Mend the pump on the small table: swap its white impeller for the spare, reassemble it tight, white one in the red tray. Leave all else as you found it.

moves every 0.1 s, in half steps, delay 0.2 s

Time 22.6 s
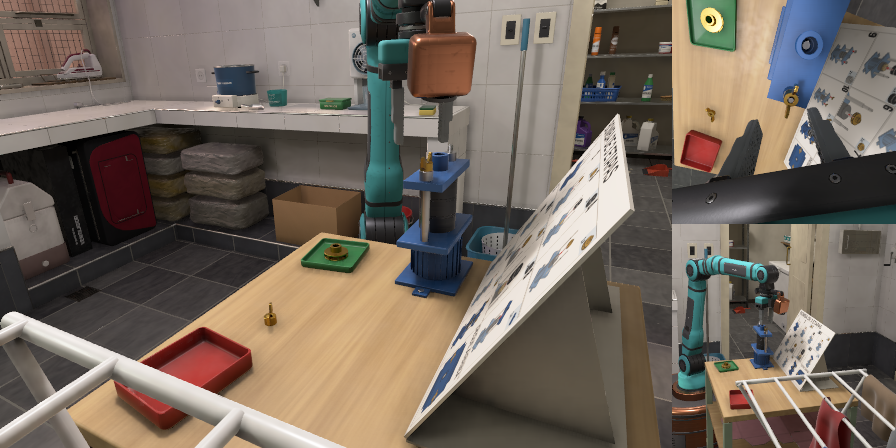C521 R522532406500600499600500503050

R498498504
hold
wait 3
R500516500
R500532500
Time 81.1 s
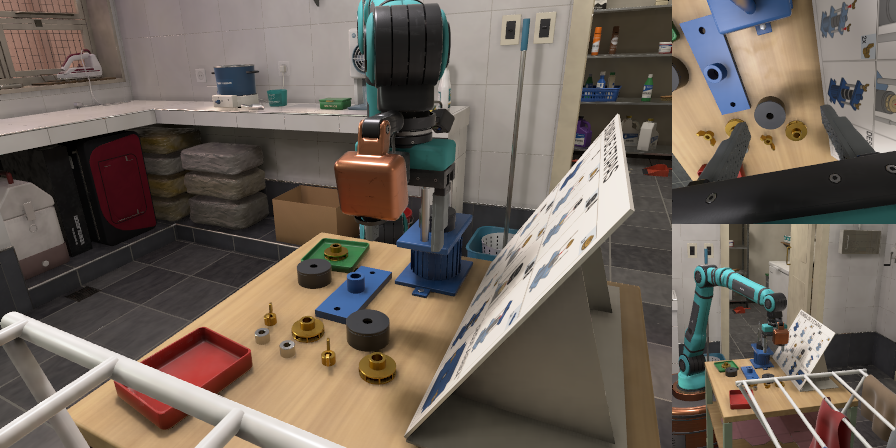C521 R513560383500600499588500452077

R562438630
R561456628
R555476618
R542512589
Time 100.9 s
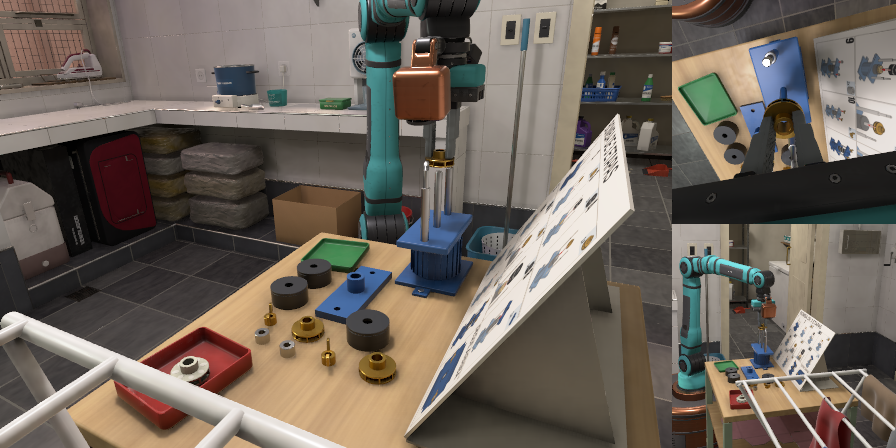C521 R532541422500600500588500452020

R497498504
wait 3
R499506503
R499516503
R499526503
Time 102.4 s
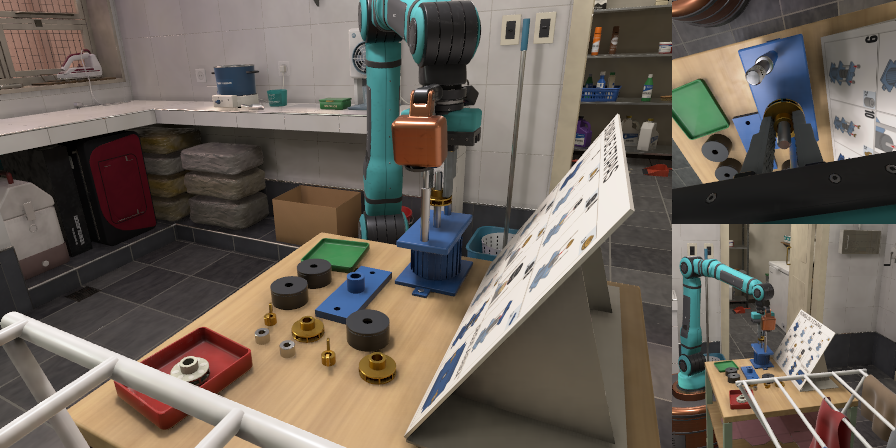C521 R532559422500600500588500452020

hold
hold
hold
R498500501500500500517
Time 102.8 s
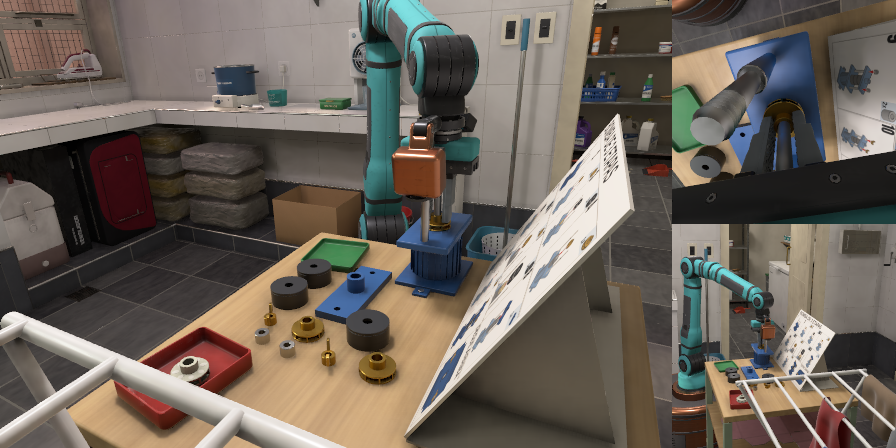C521 R532567423500600500588500452020

hold
hold
hold
R501494502
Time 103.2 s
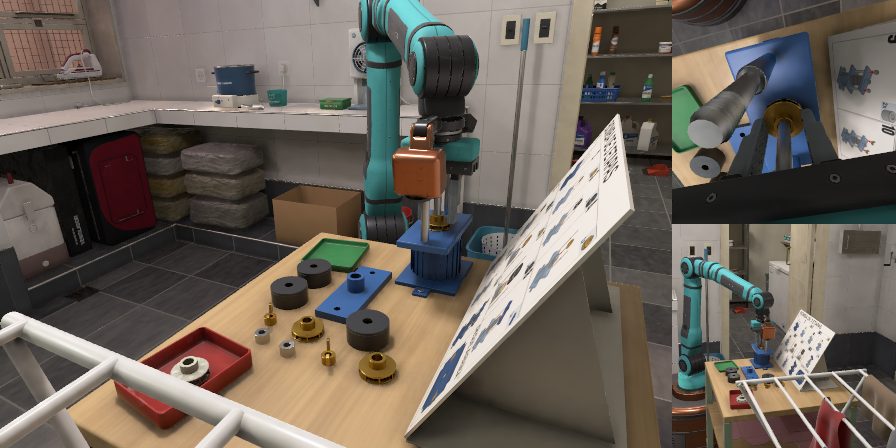C521 R532567423500600500588500452037

R501472502
R499440503
R494400501
R488370500500500500506
R477354495
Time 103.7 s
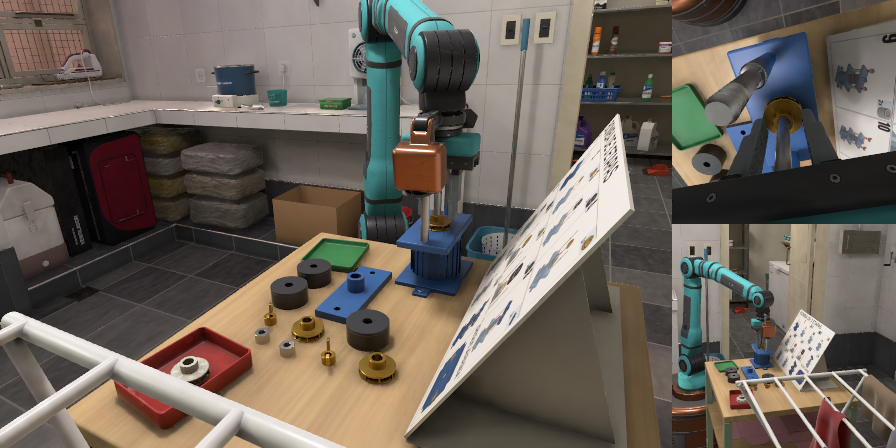C521 R532564422500600500588500452037

R461354492500500500517
R438382486
R413420479500500500515
R392478472
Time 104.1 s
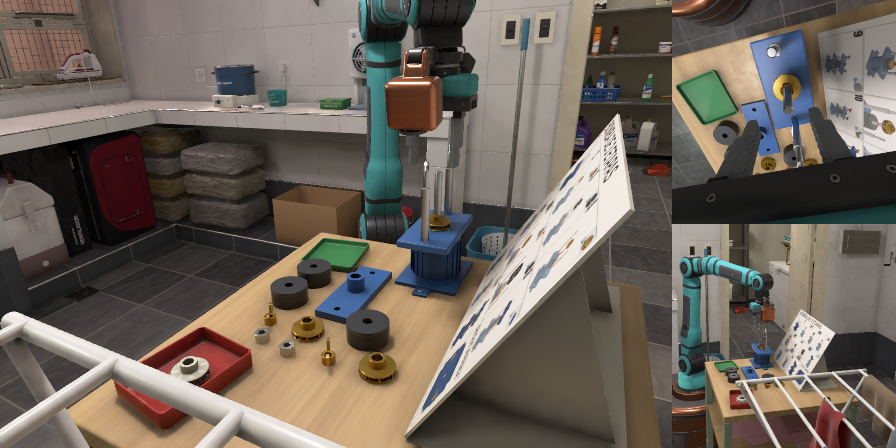C521 R529544422500600500588500452053

R377528467501500502507
R376570470
R382592471
R390606474500500500500
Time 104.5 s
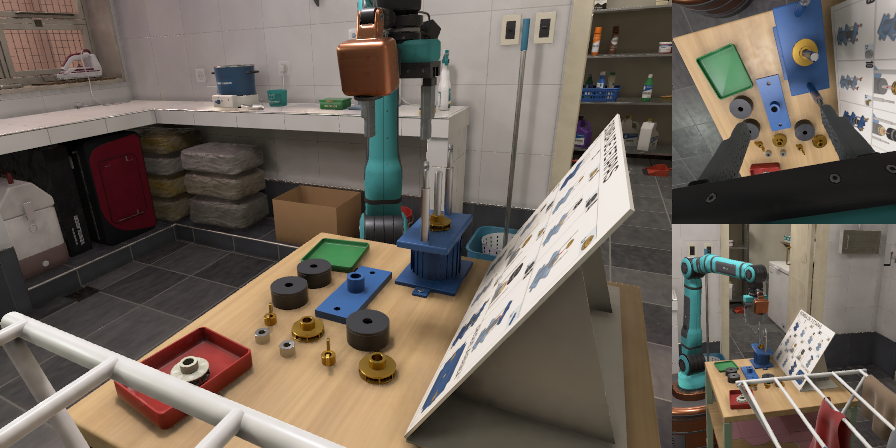C521 R515532418500600499588499452076

R397612474
R402620474
R407622476
R413622479
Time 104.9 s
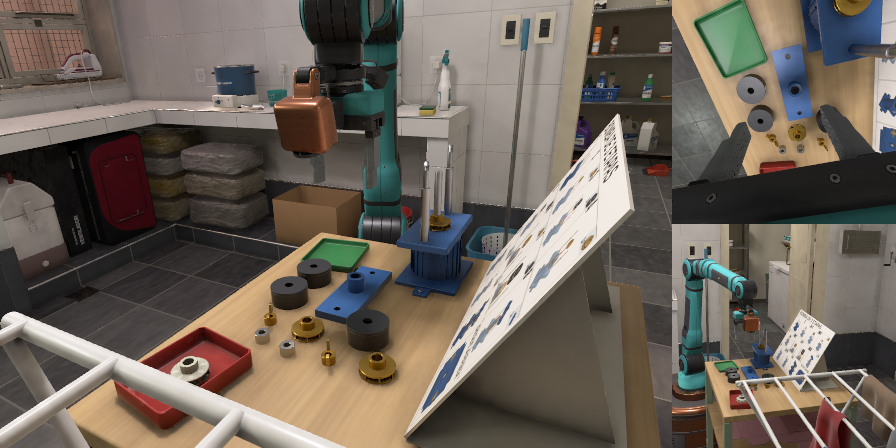C521 R493550412501600500588500452076

R421614481
R438594486
R456568490
R475538496
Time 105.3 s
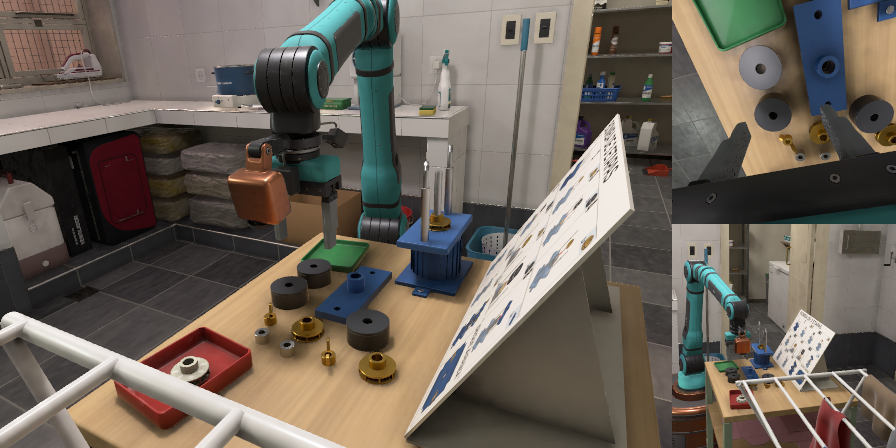C521 R477571408501600500588500452076

hold
hold
hold
hold
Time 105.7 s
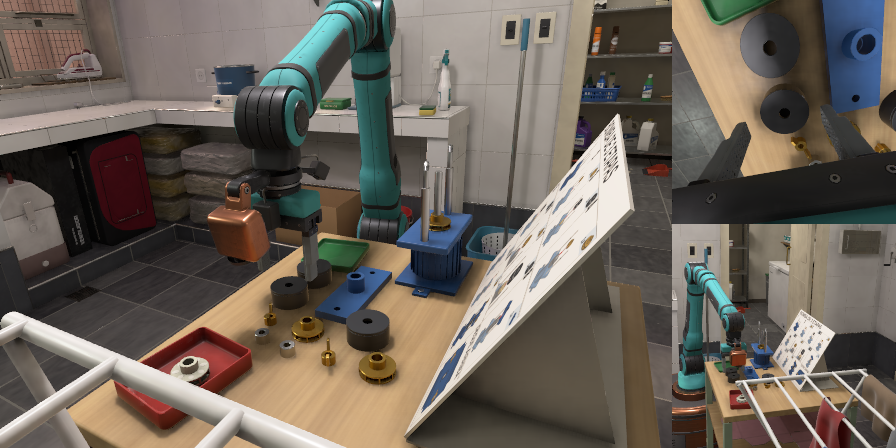C521 R471580406500600500588500452076

hold
hold
R503496501
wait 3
R501516502
R503534501
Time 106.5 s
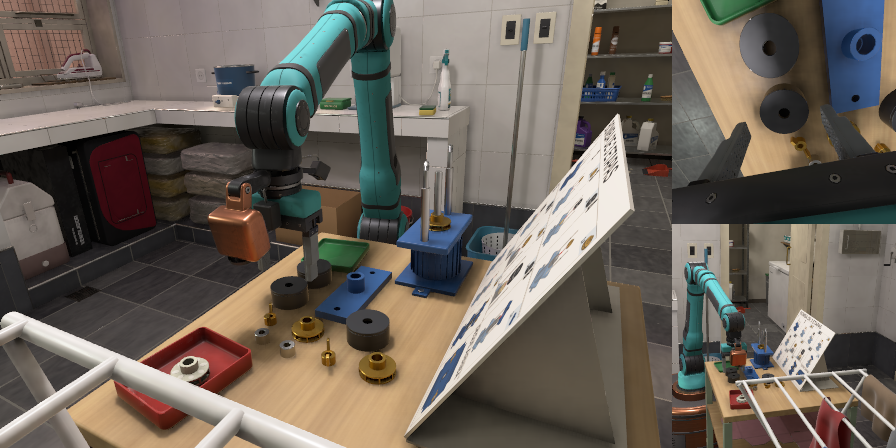C521 R472580406500600500588500452076

R503546501
R502540499
R501524502
R501512502500500500460
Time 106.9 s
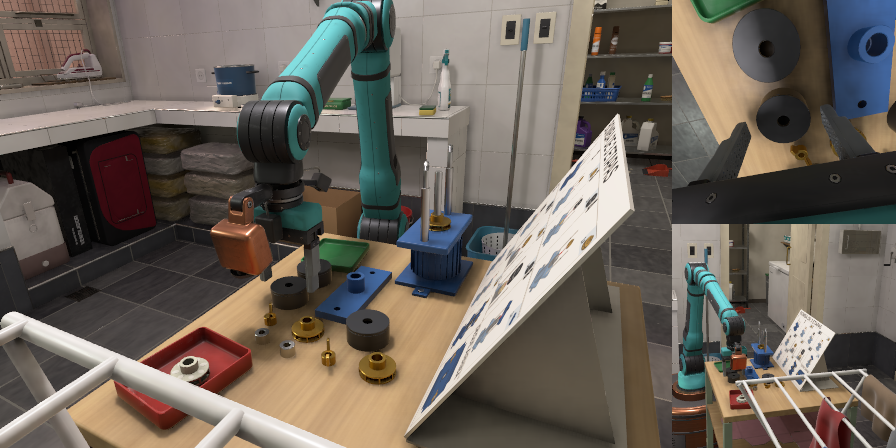C521 R472586406500600500588500452076

R501500502500500500460
R501498502500500500460
R501498502500500500490
R501494502500500500490
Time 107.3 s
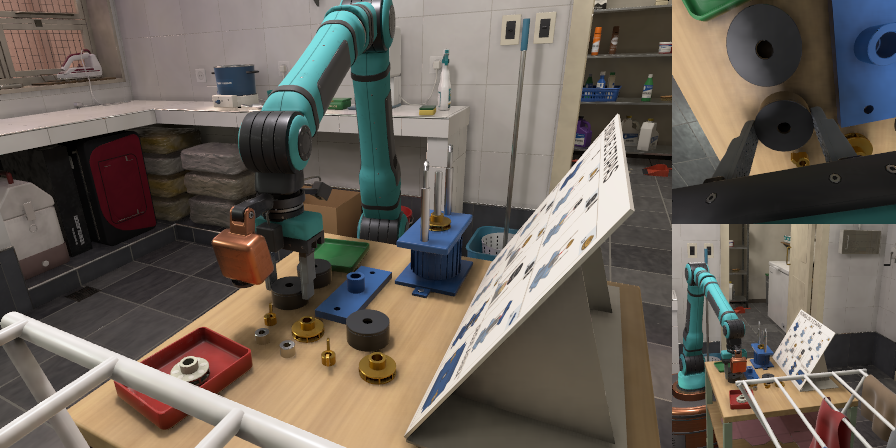C521 R472588406500600500588500452057

R501474502500500500490
R501448502
R504410503
R512384505
R527366508
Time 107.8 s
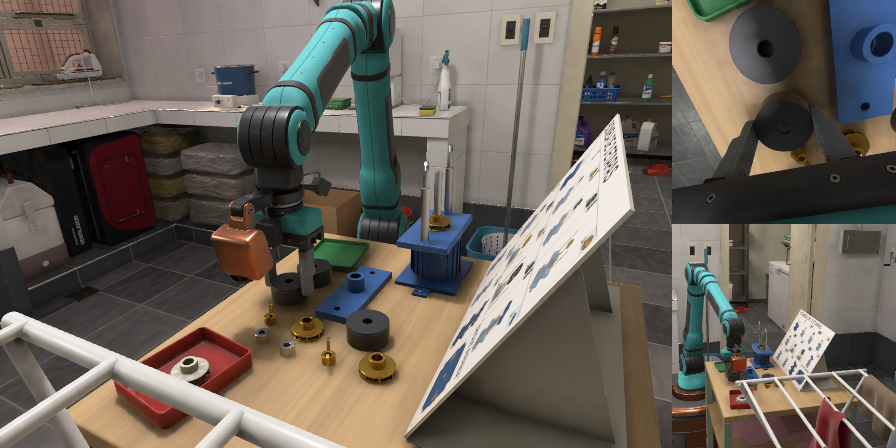C521 R472585406500600500588500452057

R543364513
R562370518
R579380523
R598394529500500500500
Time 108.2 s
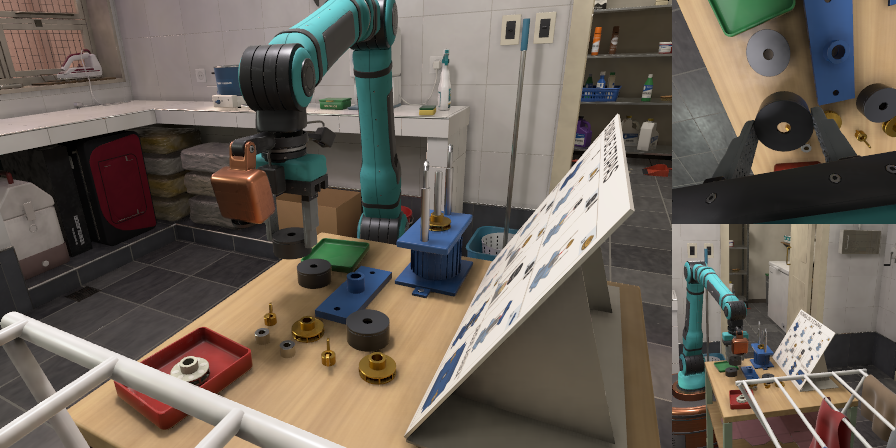C521 R474568407500600500588500452057

R610410531
R622426536
R629440536
R635454538
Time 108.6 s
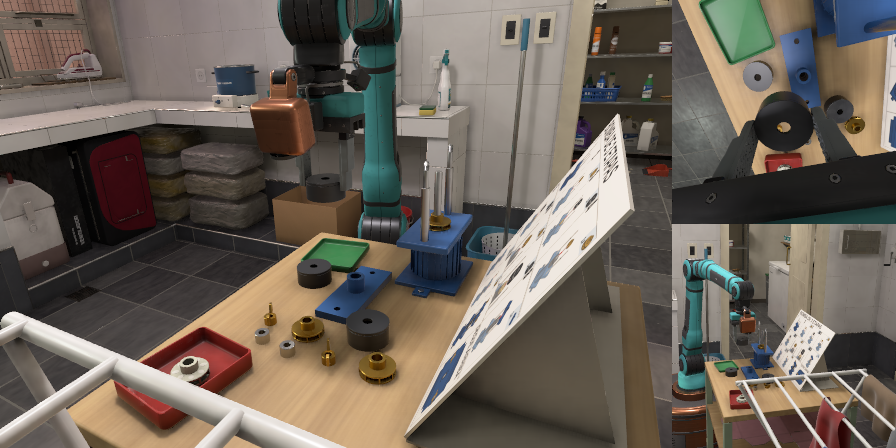C521 R488548410500600500588500452057

R637468539
R632486537
R622502536
R593516529
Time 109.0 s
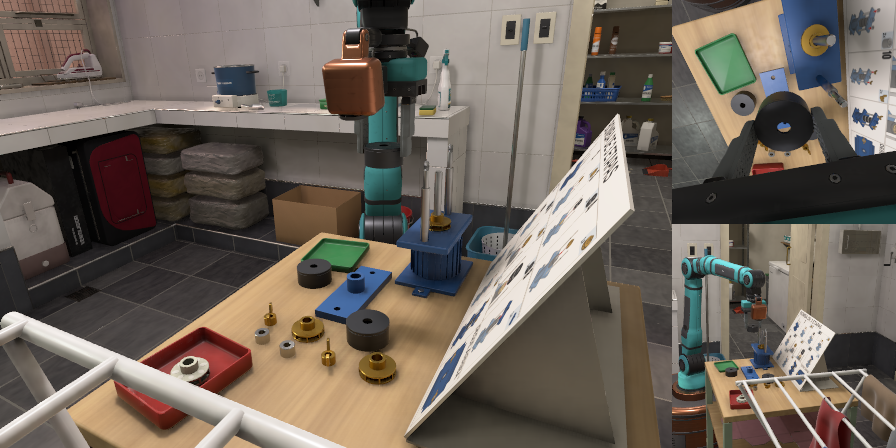C521 R513537417499600500588501452057

R563524520
R533522510
hold
hold
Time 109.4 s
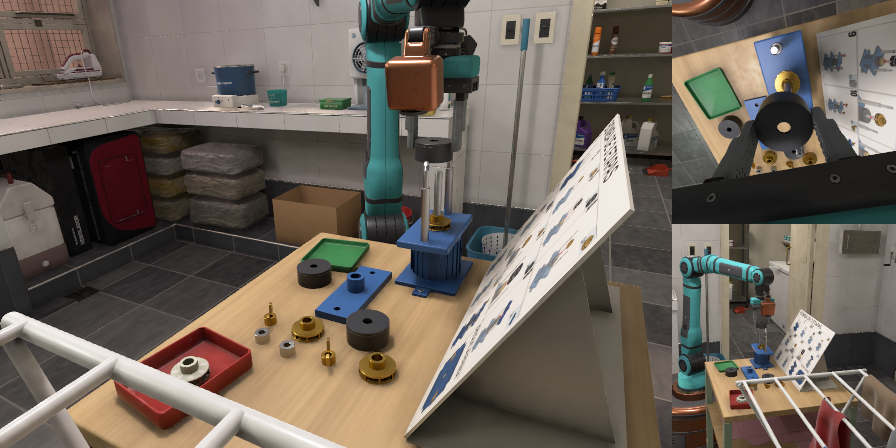C521 R530539422499600500588501452057

hold
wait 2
R497498504
hold
hold
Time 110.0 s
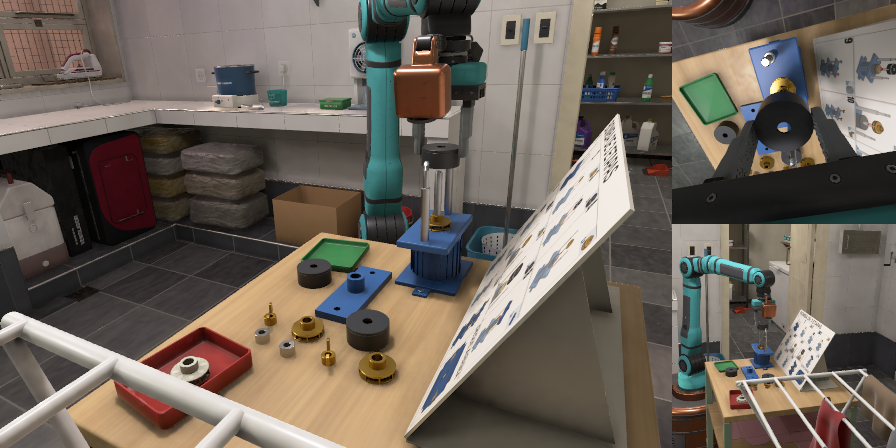C521 R532541422500600500588500452057

hold
hold
R498510501
R499524503
R499538503
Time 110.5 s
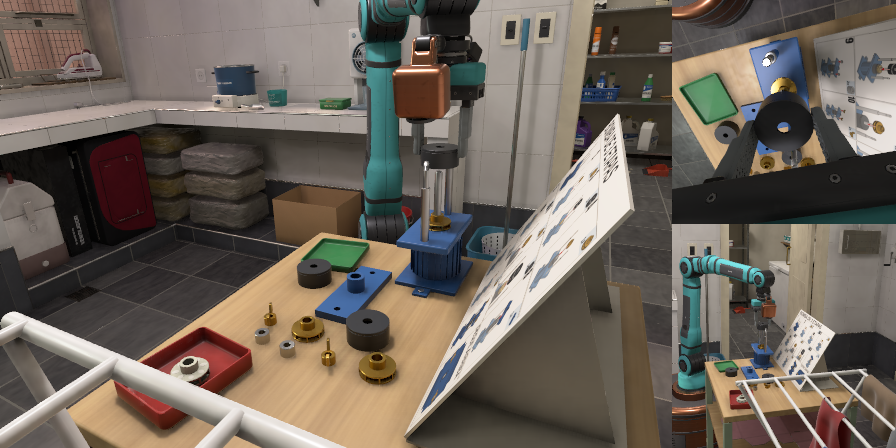C521 R532541423500600500588500452057

R499542503
R499538503
R498534501
R498534501
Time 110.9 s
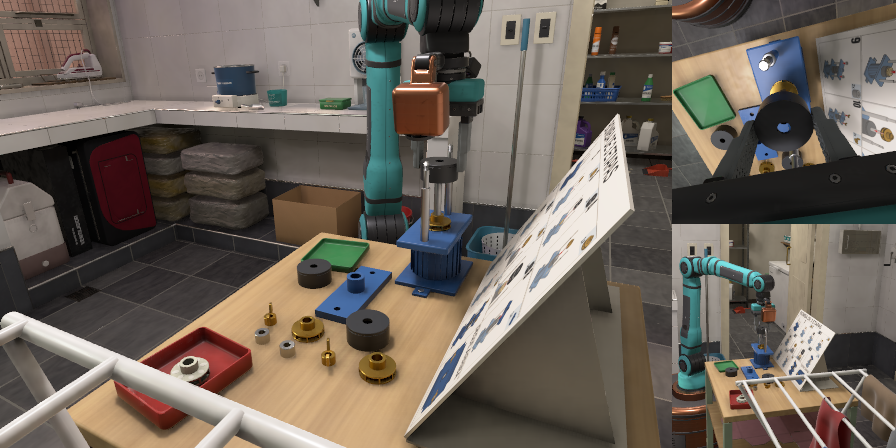C521 R532546423500600500588500452057

R499544503
R499560503
R499570503
R499568503
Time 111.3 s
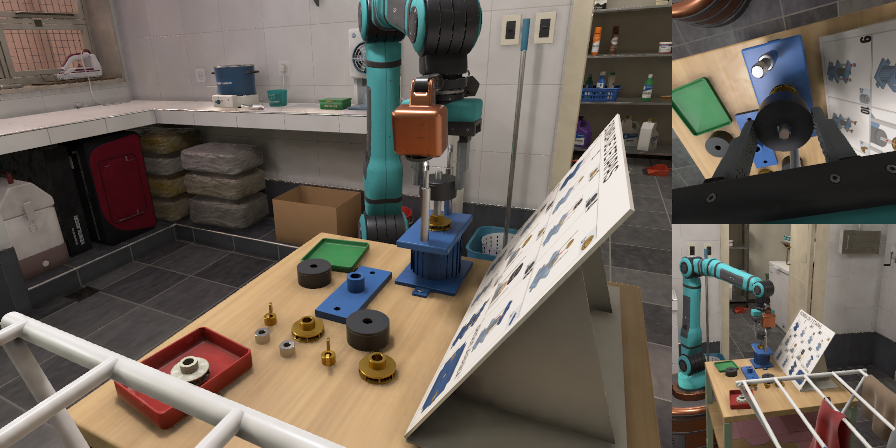C521 R532553422500600500588500452057

R499556503
R501532502
hold
hold
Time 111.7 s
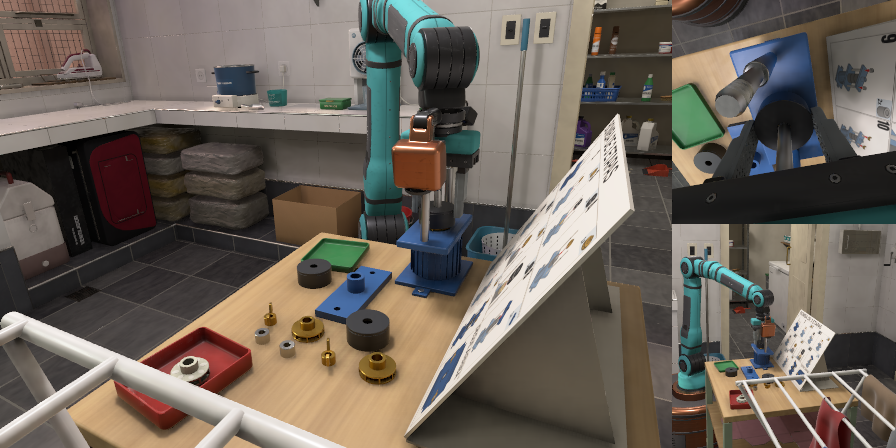C521 R532565423500600500588500452057

R498500501500500500517
hold
hold
hold
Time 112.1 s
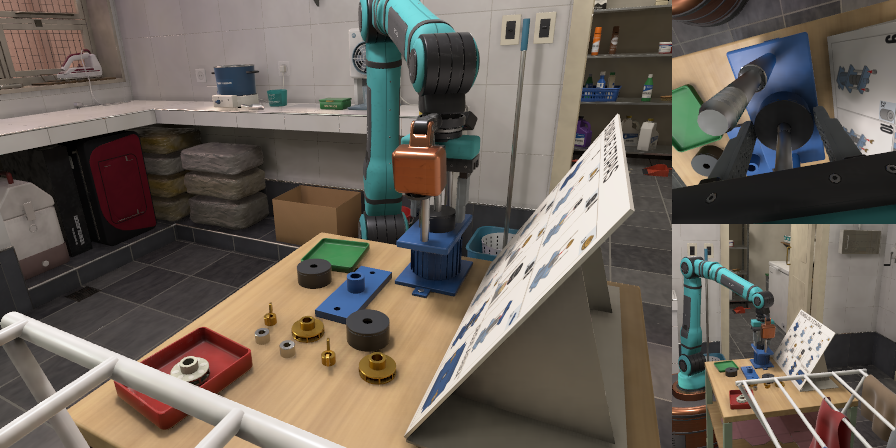C521 R532566423500600500588500452063

R499492503
R501474502
R500450500
R495420491
R488404479500500500497
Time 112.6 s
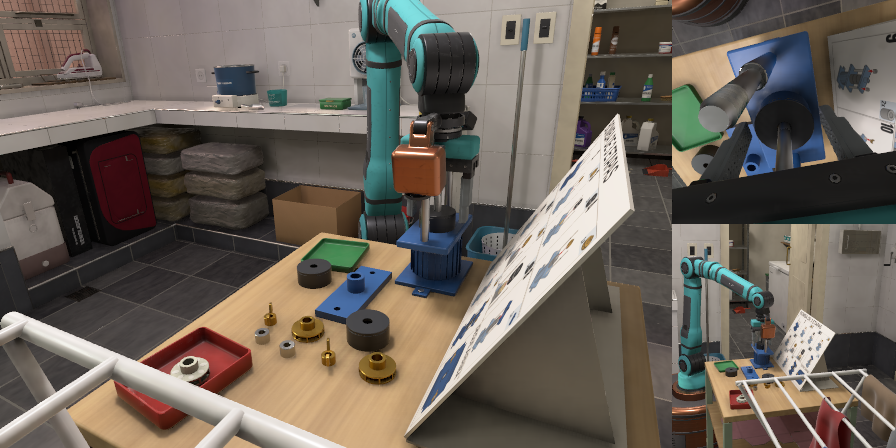C521 R532566423500600500588500452074

R472414449
R459442420500500500485
R447482395
R442512381500500500484
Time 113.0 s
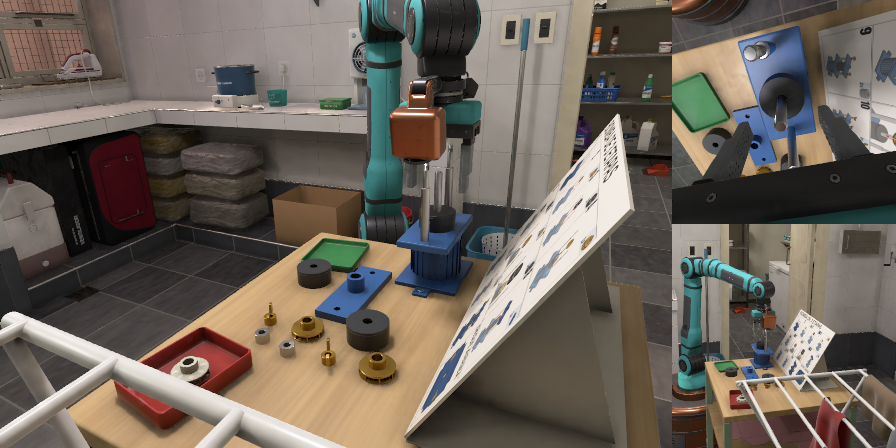C521 R530552419500600500588500452071

R438536379
R441550380
R441560384
R445568387
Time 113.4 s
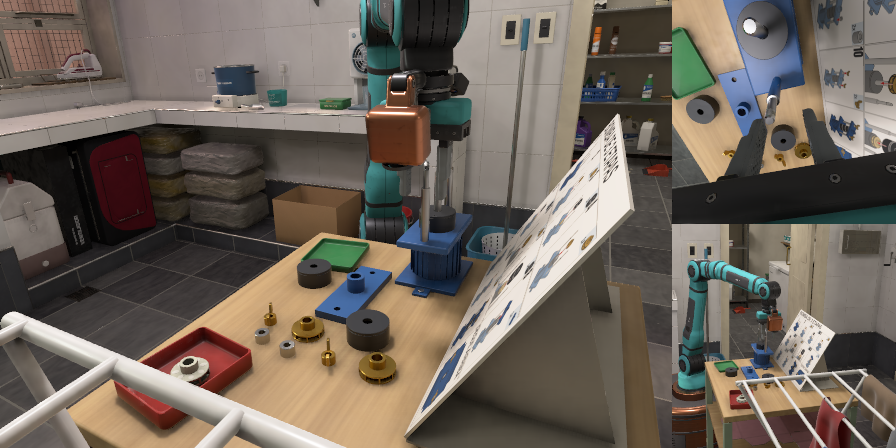C521 R521551400500600500588500452041

R444574389
R446580393
R450582404
R456580415
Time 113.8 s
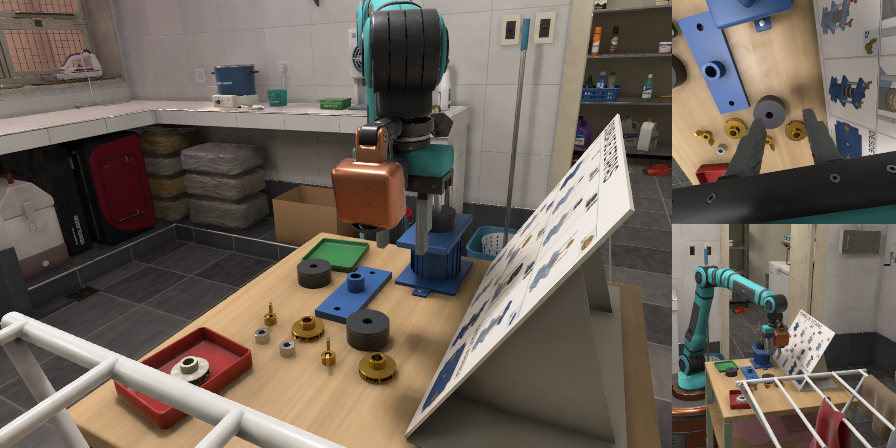C521 R511563380500600500588500452041

R469568439
R481552460
R490530482
hold
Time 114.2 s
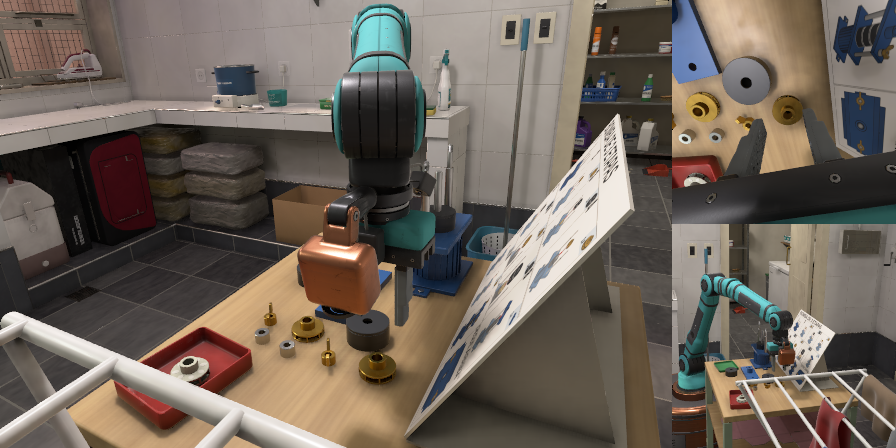C521 R503577364500600501588500452041

hold
hold
R501516502
R501534502
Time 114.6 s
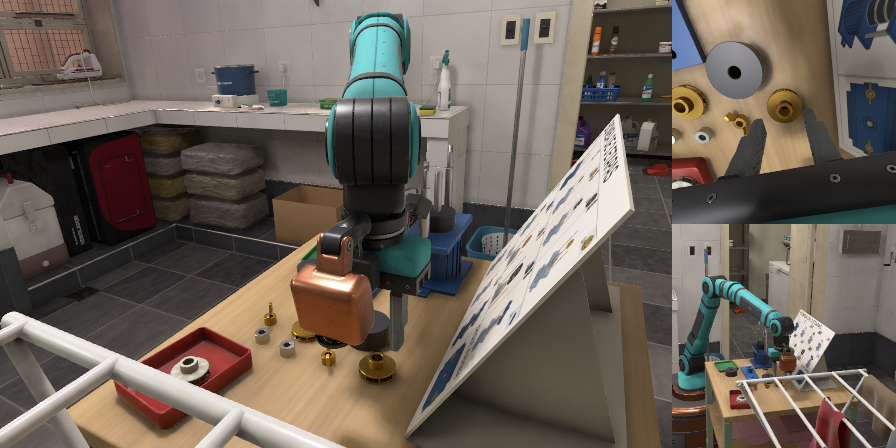C521 R502581362500600500588500452041

R501546502
R498542501
R499526503
R499512503500500500460
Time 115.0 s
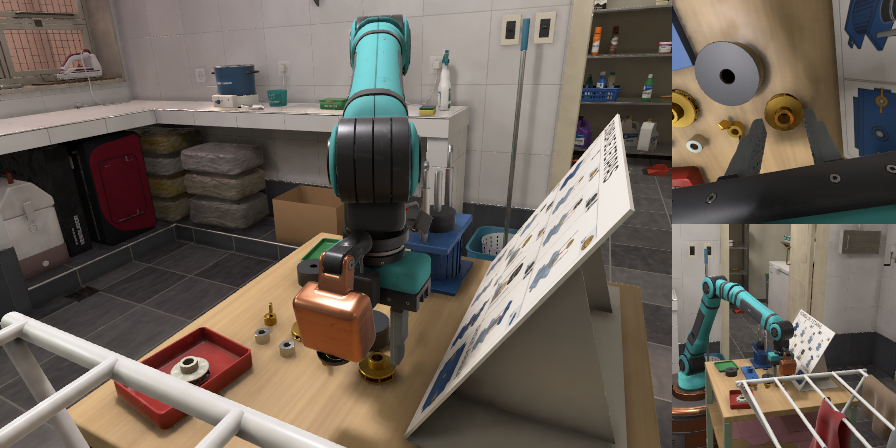C521 R502586362500600500588500452041

R501500502
hold
hold
R499492503
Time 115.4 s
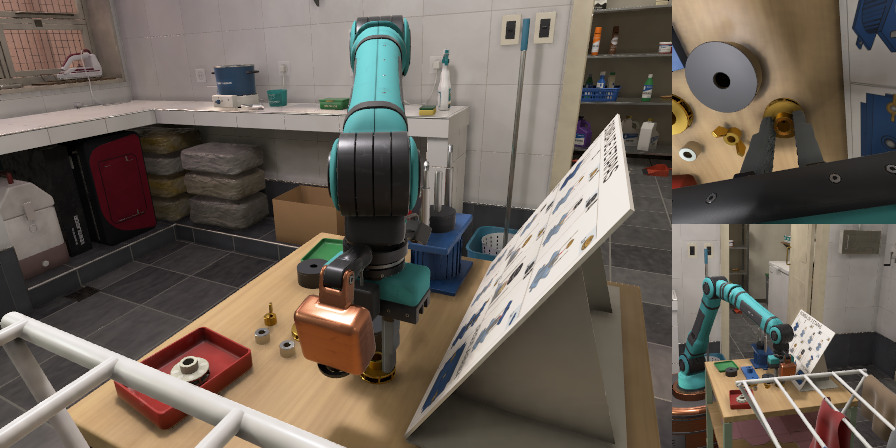C521 R502589362500600500588500452021

R499470503
R500438504
R505396513
R512366526
R521352543
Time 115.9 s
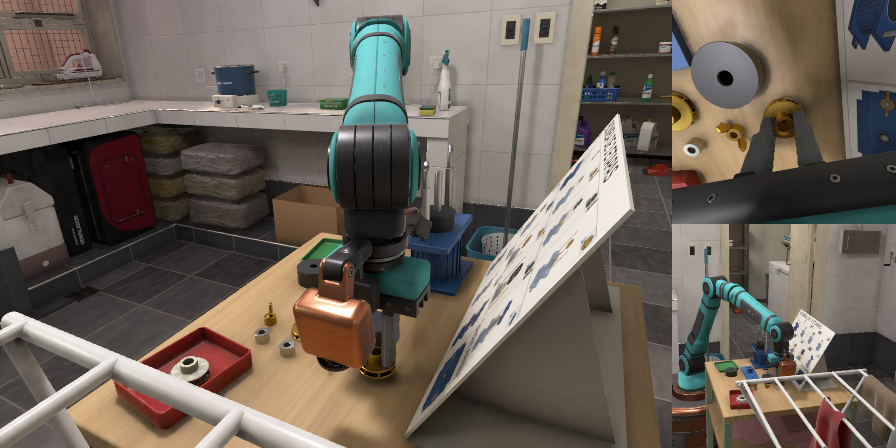C521 R502586362500600500588500452020

R528352560
R538362577
R545370590
R551384605
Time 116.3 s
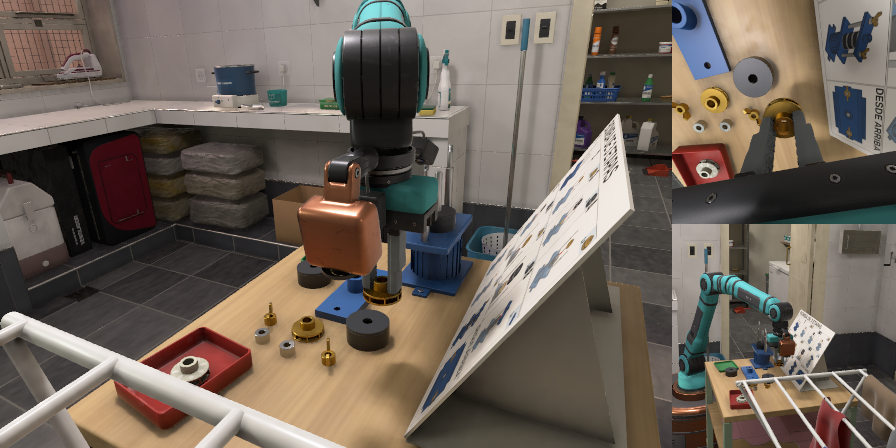C521 R504566366500600500588500452020

R555396613
R559412625
R563424632
R566446637
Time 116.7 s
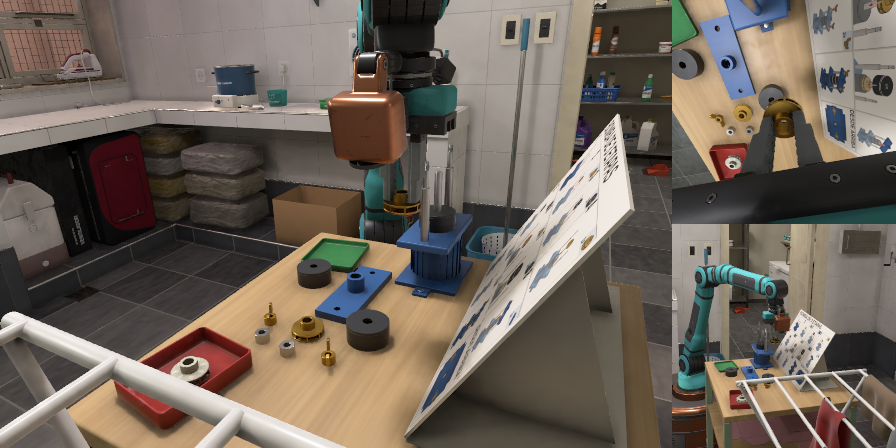C521 R513542384500600500588500452020

R567466639
R562504630
R553534613
R535554577
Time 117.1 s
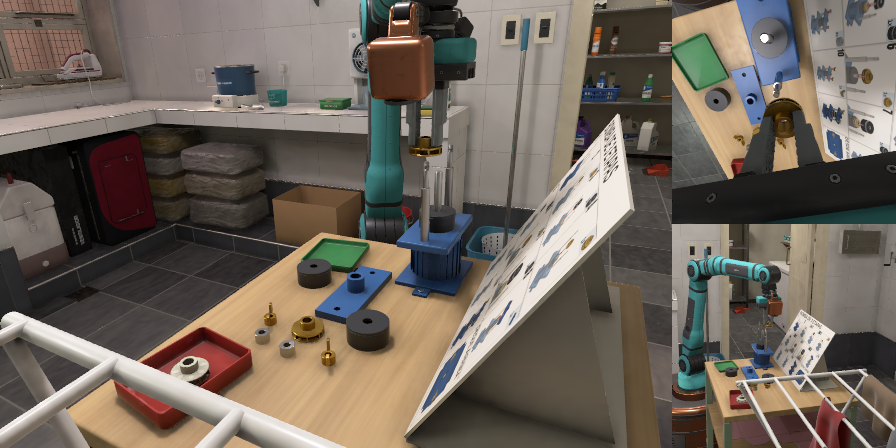C521 R524532407499600500588500452020

R520552541
R507534517
R501516506
hold
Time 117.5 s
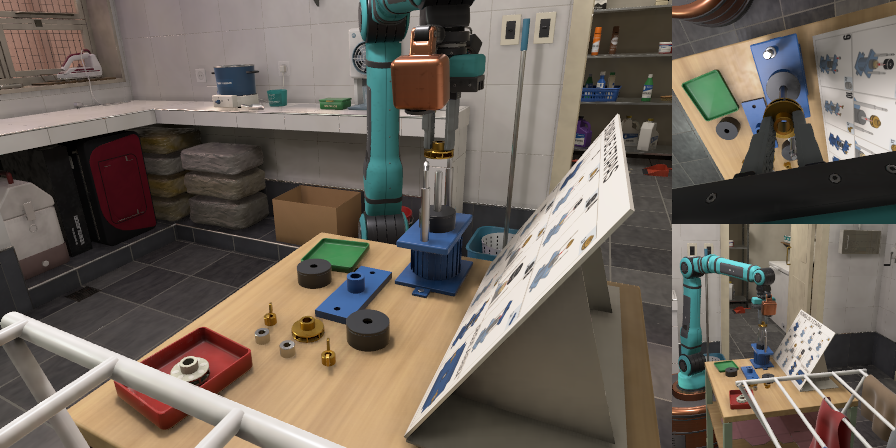C521 R531538421500600500588500452020

hold
hold
R501506502
R501512502
R499520503
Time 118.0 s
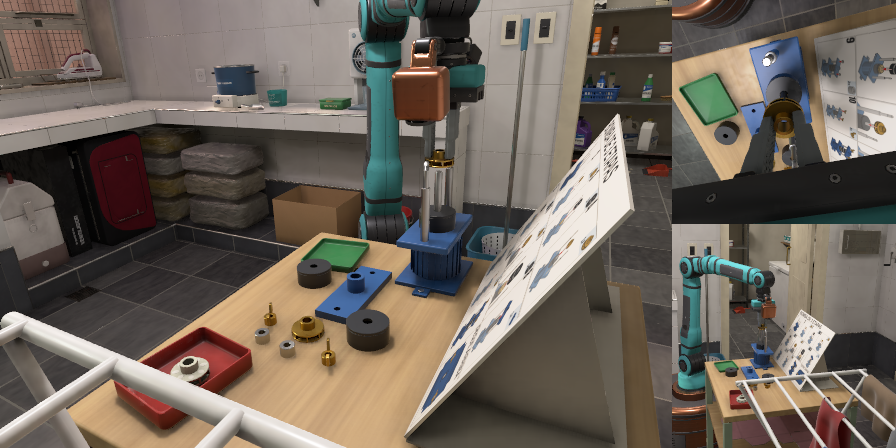C521 R532541422500600500588500452020

R498522501
R498530501
R498542501
R499558503
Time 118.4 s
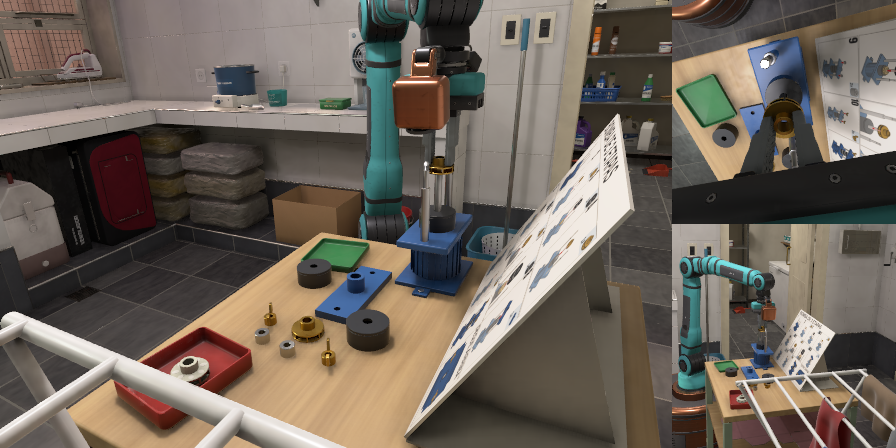C521 R532545422500600500588500452020

R499566503
R501562502
R501548502
R501528502
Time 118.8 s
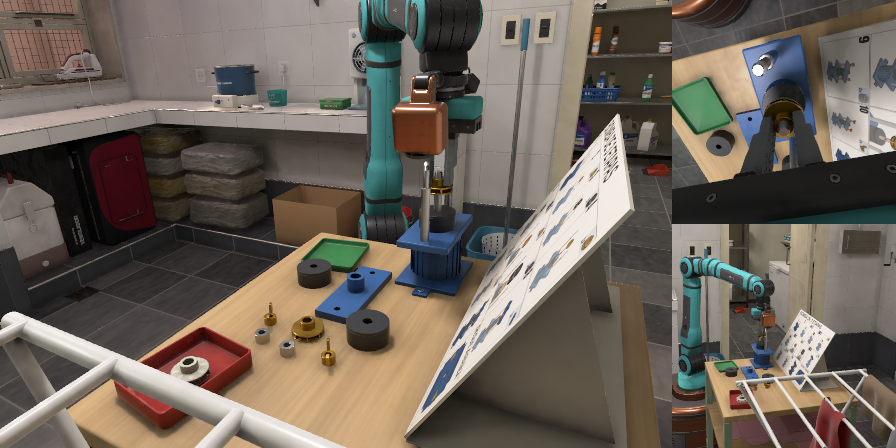C521 R532554422500600500588500452020

hold
hold
hold
R498500501500500500517
